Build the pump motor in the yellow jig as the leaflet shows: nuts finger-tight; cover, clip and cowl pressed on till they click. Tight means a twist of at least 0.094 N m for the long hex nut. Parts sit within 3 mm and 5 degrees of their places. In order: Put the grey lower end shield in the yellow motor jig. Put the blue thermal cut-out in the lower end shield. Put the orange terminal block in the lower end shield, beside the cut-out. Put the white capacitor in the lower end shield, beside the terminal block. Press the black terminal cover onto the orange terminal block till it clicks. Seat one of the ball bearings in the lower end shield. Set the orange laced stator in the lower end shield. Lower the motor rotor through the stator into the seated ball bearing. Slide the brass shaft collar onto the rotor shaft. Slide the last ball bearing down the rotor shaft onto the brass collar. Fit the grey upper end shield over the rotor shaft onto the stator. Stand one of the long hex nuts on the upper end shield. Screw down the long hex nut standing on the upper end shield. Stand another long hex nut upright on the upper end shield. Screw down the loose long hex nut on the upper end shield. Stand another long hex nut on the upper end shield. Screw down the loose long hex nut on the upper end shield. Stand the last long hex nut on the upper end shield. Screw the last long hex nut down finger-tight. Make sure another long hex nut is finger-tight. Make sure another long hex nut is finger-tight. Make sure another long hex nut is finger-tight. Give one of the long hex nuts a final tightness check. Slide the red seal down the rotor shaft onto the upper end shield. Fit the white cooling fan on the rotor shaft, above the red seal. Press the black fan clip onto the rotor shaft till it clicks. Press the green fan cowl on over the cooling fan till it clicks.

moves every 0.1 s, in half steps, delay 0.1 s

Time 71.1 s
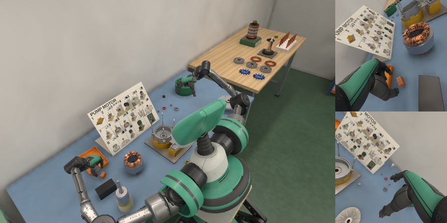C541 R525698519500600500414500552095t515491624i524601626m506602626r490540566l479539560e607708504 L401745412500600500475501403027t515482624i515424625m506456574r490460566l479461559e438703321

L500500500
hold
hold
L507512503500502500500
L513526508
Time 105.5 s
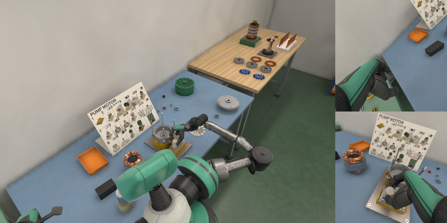C541 R505736452474592471425499567021t516529624i524564625m507564625r490543556l478542551e600703396 L385698323500600500563500422023t515480624i515427625m506457574r490460566l479461559e408706242

hold
hold
hold
hold
hold
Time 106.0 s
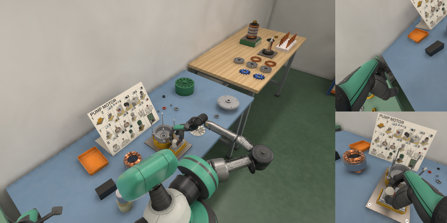C541 R505736452474592471425500566021t516528624i524564625m506564625r490543556l478542551e600702396 L385698323500600500563500422023t515480624i515427625m506457574r490460566l479461559e408706242

R500500498502500500500
R499500496
R499504496502500500500
R500508498
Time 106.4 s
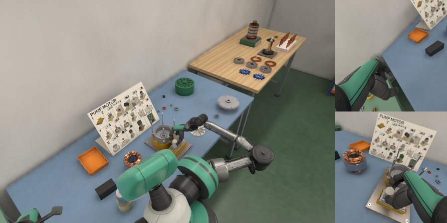C541 R505736452474592472425499566021t516528624i524564625m506564625r490543556l478542551e600702396 L385698323500600500563500422023t515480624i515427625m506457574r490460566l479461559e408706242

R500512498
R500512500
R500512500e500508502
R500498500e500500500
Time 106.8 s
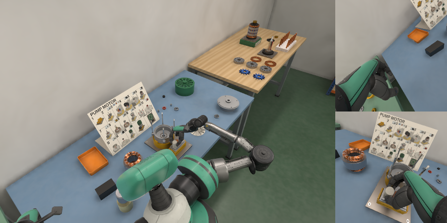C541 R505738452474593472425499566021t516528624i524564625m506564625r490543556l478542551e600702395 L384698323500600500563500422023t515480624i515427625m506457574r490460566l479461559e408706242

Re500498500
hold
hold
hold
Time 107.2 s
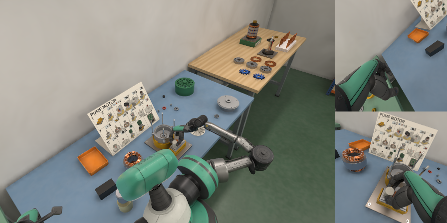C541 R505738452474593472425499566021t516528624i524564625m506564625r490543556l478542551e600702395 L384698323500600500563500422023t515480624i515427625m506457574r490460566l479461559e408706242

hold
Rt501518494i499491497
Rt500508498i499496499m500496499
R500496498t500499500i500501500m500501500
hold
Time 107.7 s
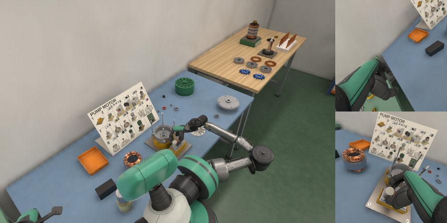C541 R505738452474593472425499566021t516528624i524564625m506564625r490543556l478542551e600702395 L384698323500600500563500422023t515480624i515427625m506457574r490460566l479461559e408706242

R500496500t500499500i500502500m500502500
R500494500t500498500i500502500m500502500
R500490500t500496500i500504500m500504500
R500486500t500494500i500506500m500506500r500499502l501498502
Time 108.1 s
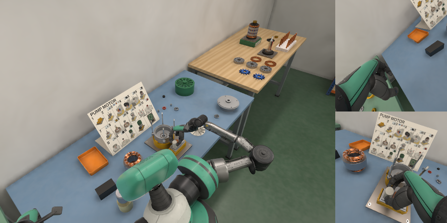C541 R504737452474593472425499566026t515526625i524567626m506567625r490543556l478542551e600702395 L384698323500600500563500422023t515480624i515427625m506457574r490460566l479461559e408706242

R500484500t500496500r500498506l500499503
R500482500r500499504l501498506
R500486500r500499503l500499504
Rr500500502
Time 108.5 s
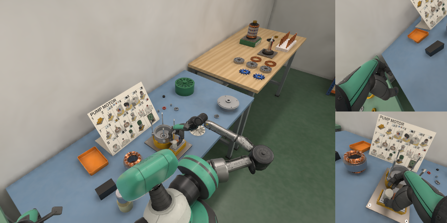C541 R504734452474593472425499566036t515521624i524572626m506572626r490541561l478540554e600702396 L384698323500600500563500422023t515480624i515427625m506457574r490460566l479461559e408706242

Rl500500502
Rr500500502
R500498500r500500502 L500498500
R500484500r500500502l500500502 L500488500
R500466500r500500502 L500478500
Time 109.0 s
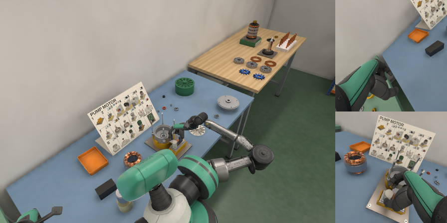C541 R504733452474593472425499566037t515521624i524573626m506573626r490541563l478540558e600702396 L384698323500600500563500422023t515480624i515427625m506457574r490460566l479461559e408706242

R500450500 L502480500
R500444500r500499501l501500500 L502492500
R500448500r500499501
R502462500
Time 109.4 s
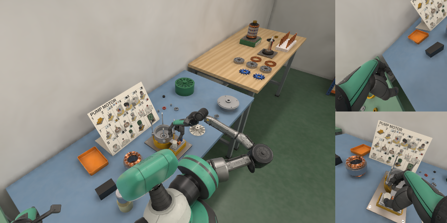C541 R504724452474593472425499566037t515521624i524573626m506573626r490541565l478539560e600702398 L385695323500600500563500422023t515480624i515427625m506457574r490460566l479461559e406704243

R500478500e496506513
R500492500
hold
hold
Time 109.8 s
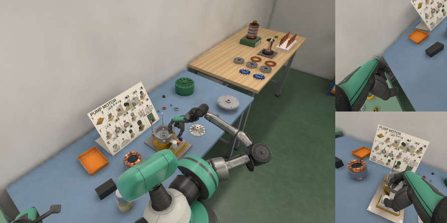C541 R504719452474593472425499566037t515521624i524573626m506573626r490540566l479539559e599702400 L385695323500600500563500422023t515480624i515427625m506457574r490460566l479461559e406704243

hold
Lt500503500i501495501m500500504
Lt500513502i501485502m499496521
Lt500524501i504478501m498475543
Lt500527498i506477498m498451544
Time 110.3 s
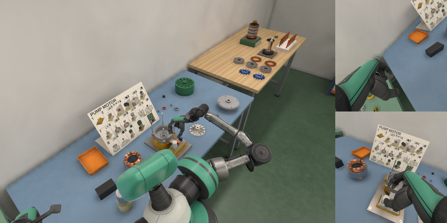C541 R504719452474593472425499566037t515521624i524573626m506573626r490540566l479539559e599702400 L385695323500600500563500422036t515488626i516416627m505456587r490460566l479461559e406704243

Lt500520497i505483498m500442529
Li505489498m502464509
Lm502480501
hold
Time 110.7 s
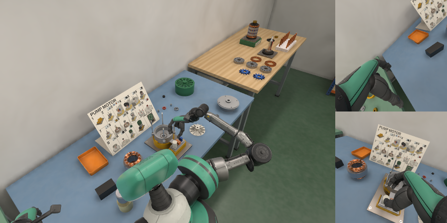C541 R504719452474593472425499566037t515521624i524573626m506573626r490540566l479539559e599702400 L385695323500600500563500422096t515512623i523395624m505399626r490460566l479461559e406704243

hold
hold
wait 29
B499495500
B497487500
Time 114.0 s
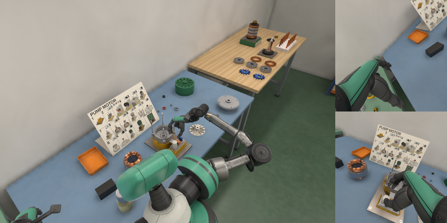C541 R504719452474593472425499566037t515521624i524573626m506573626r490540566l479539559e599702400 L385695323500600500563500422096t515512623i524394624m506394626r490460566l479461559e406704243

B495477500
B493469500
B491461500
B489454499
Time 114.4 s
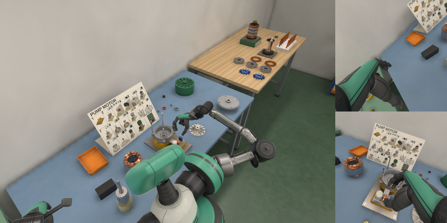C541 R513719458474593472425499566037t515521624i524573626m506573626r490540566l479539559e606702405 L393695329500600500563500422096t515512623i524394624m506394626r490460566l479461559e413704248

B488449499
B488445500
B488444500
B488444500
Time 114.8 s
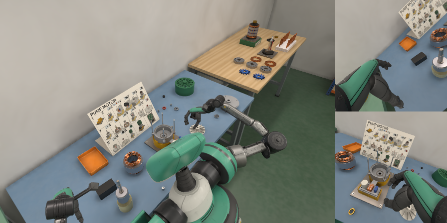C541 R531719470474593472425499566037t515521624i524573626m506573626r490540566l479539559e623702417 L411695342500600500563500422096t515512623i524394624m506394626r490460566l479461559e430704260

B488446499
B488449500
B489455500
B491462500
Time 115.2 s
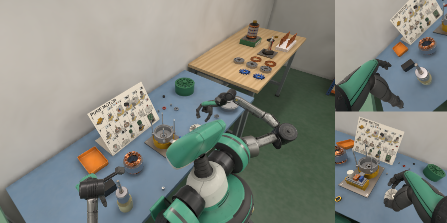C541 R549719484474592472425499566037t515521624i524573626m506573626r490540566l479539559e641702430 L429695356500600500563500422096t515512623i524394624m506394626r490460566l479461559e448704274

B494470499
B496479500
B498489500
hold
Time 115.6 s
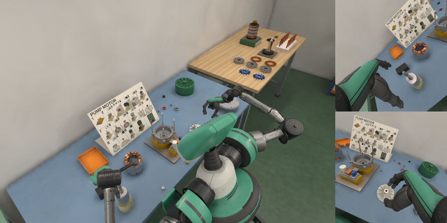C541 R558719491474592472425499566037t515521624i524573626m506573626r490540566l479539559e652702438 L438695363500600500563500422096t515512623i524394624m506394626r490460566l479461559e459704282

hold
hold
hold
hold
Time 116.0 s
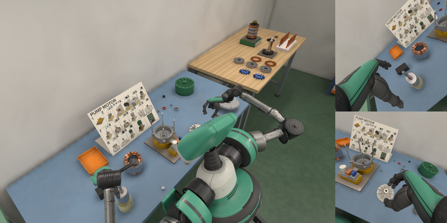C541 R558719490474593472425499567037t515521624i524573626m506573626r490540566l479539559e653702439 L438695362500600500563500422096t515512623i524394624m506394626r490460566l479461559e460704282

hold
hold
hold
hold
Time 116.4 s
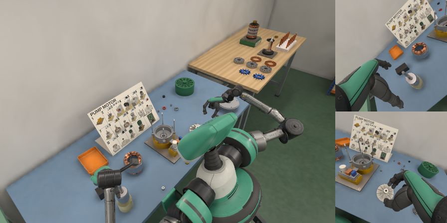C541 R558719490474593472425499567037t515521624i524573626m506573626r490540566l479539559e653702439 L438695362500600500563500422096t515512623i524394624m506394626r490460566l479461559e460704282

hold
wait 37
L488496512503500495500t500493501i500506501m500502499
L474492528509500491500t500487501i500511501m500508499
L453500550514498484500t500484501i500515501m500512500
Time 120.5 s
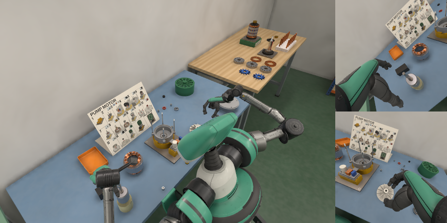C541 R558719490474593472425499567037t515521624i524573626m506573626r490540566l479539559e653702439 L437694364502600501563500422096t515509624i524398625m506395625r490460566l479461559e459704282

L440510564519498477500t500487500i500512500m500513500
L429518574522498474500t500494500i500511500m500513500
L426522579524498474500t500494500i500505500m500511500
L429536576524496474500i500503500m500505500
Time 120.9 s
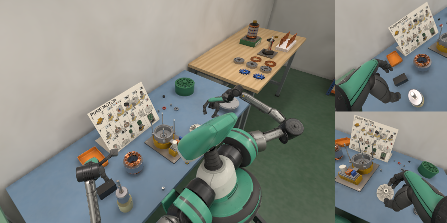C541 R558719490474593472425499567037t515521624i524573626m506573626r490540566l479539559e653702439 L425696378518597514563499422067t515494624i524414625m506411625r490460566l479461559e455700287

L436556567520496476500t500496500m501500500
L457582546516498485500t500492500i500504500m500501500r500500499l500500499
L478602524509498492500t499500500i500501500r500500501l500500501
L493612507t500502500m500502500
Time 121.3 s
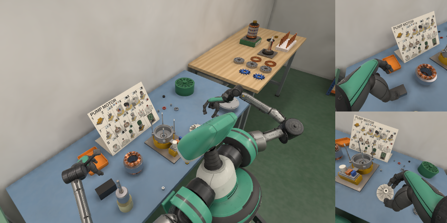C541 R558719491474593472425499567037t515521624i524573626m506573626r490540566l479539559e653702439 L414709391532591526564499423057t515487624i524417625m506414625r490460565l479461559e451700292

L498612500r500500501
L502606498502500502500
L502594498
L502574498
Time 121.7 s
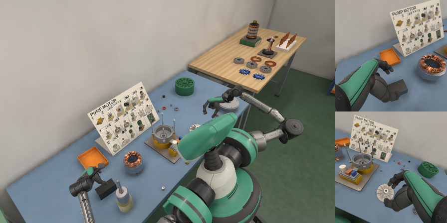C541 R558719490474593472425499567037t515521624i524573626m506573626r490540566l479539559e653702439 L414731391533591527564500423060t515491624i524416625m506416625r490460567l478461560e454705288

L500550500
L500526500
hold
hold
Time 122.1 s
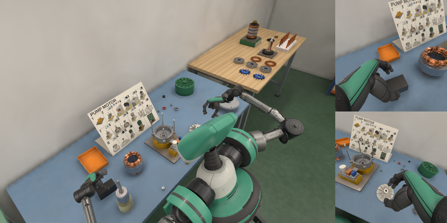C541 R558719490474593472425499567037t515521624i524573626m506573626r490540566l479539559e653702439 L414741391532591527564500423060t515491624i524416625m506416625r490460567l478461560e455706286

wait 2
L498514498
L495530497
L495540497
L495540497
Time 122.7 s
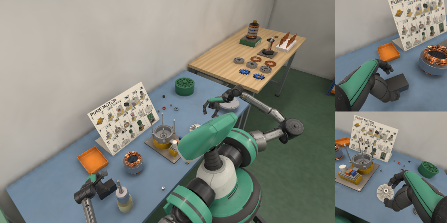C541 R558719490474593472425499567037t515521624i524573626m506573626r490540566l479539559e653702439 L413743391532591527564500423060t515491624i524416625m506416625r490460567l478461560e455707286

L498536498
L500530498
L502518500
hold
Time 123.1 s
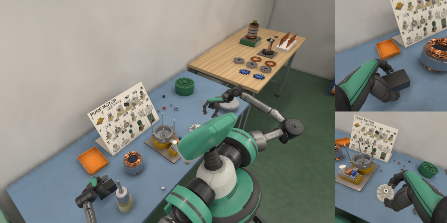C541 R558719490474593472425499567037t515521624i524573626m506573626r490540566l479539559e653702439 L413751391533591527564500423060t515491624i524416625m506416625r490460567l478461560e455707286

hold
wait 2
L500500500500502500500t500494500i500505500m500505500
L498500502500504500500
Li500505500m500505500
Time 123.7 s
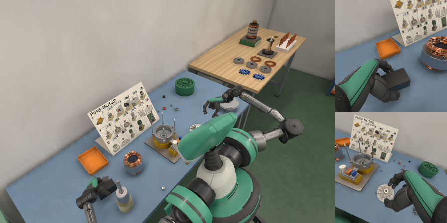C541 R558719490474593472425499567037t515521624i524573626m506573626r490540566l479539559e653702439 L413752391533591527564500423055t515488624i524419625m506418625r490460567l478461560e455708286

Lt500496500i500505500m500505500
Lt500496500i500505500m500505500
Li500505500m500505500
Lt500496500i500505500m500505500
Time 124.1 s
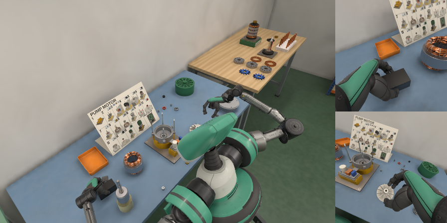C541 R558719490474593472425499567037t515521624i524573626m506573626r490540566l479539559e653702439 L412752391533591527563500422045t515484624i524424625m506424625r490460567l478461560e455707286

Lt500493499i500503499m500503499r500500499l500500499
Lt502476495i499511498m500510497r500500497l501500497
Lt504460487i498518495m499517494
Lt504456483i498522494m499520492r500500497
Lt504456483i498524493m499522492r500500497l501500497
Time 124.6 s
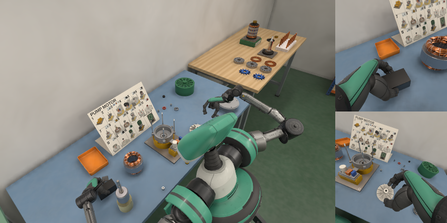C541 R558719490474593472425499567037t515521624i524573626m506573626r490540566l479539559e653702439 L412752391533591527563500422040t515481624i524426625m506426625r490460564l479461558e455707286

Lm499523491r500500497
Lt505457483i497524493r500500497
Lr500500497l500500498
hold
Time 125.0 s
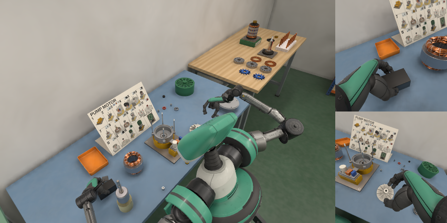C541 R558719490474593472425499567037t515521624i524573626m506573626r490540566l479539559e653702439 L413752391533591527563500422040t515481624i524426625m506426625r491460561l480461555e455707286

L500496500m500522492r500499497l500500498
L500480500
L500456500
L500428500r499499499l500499499
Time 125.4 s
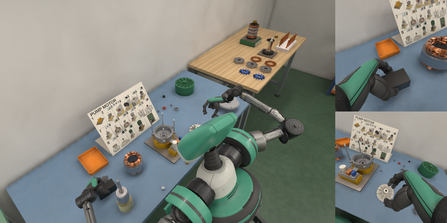C541 R558719490474593472425499567037t515521624i524573626m506573626r490540566l479539559e653702439 L412751391533591527563500422040t515481624i523426625m506426625r491460558l479461553e455707286

L502408502
L509396509
L523396517r500499499l500499499
L546412531500498500500
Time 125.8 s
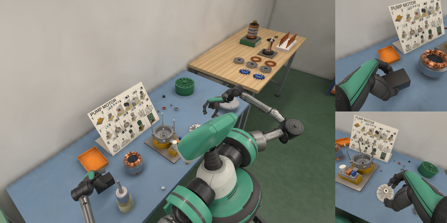C541 R558719490474593472425499567037t515521624i524573626m506573626r490540566l479539559e653702439 L413734391533591527563500422039t515481624i523426625m506426625r490459557l479460552e454706287

L568434546500496500500
L584452557500496500500e483480521
Re502494498 L589464561500496500500e482474525
L591468562500496498500e479472534
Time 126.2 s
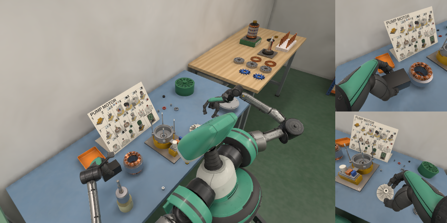C541 R558719490474593472425499567037t515521624i524573626m506573626r490540566l479539559e653702439 L426719400532591527565500424039t515481624i523426625m507426625r490458556l478459551e451703291

L591472560500496498500e478472540
L591470562500496500500e475466547
L591468562500496500500e476458552
L591468562500496500500
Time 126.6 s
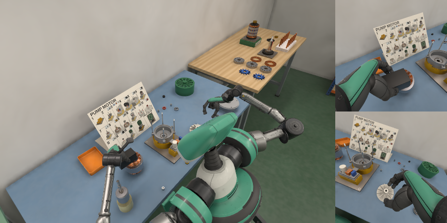C541 R558719490474593472425499567037t515521624i524573626m506573626r490540566l479539559e653702439 L444713412531591528567500426039t515481624i523426625m507426625r490458556l478459551e447696299

L591468560500496500500
L591470560502496500500
L591468562502494498500e491444582
L593470562e502436587
